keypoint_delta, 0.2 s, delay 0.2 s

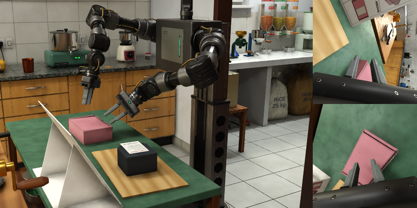R -329 460 1757, -21 96 -16, 26 22 94, 30. L -196 476 1551, -80 56 -21, -60 -74 30, 30. Base. Camera 618, 0 26 97, 100 0 0

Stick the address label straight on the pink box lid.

R487496499512502500499499503 L527508501496470471488478478 B500500500
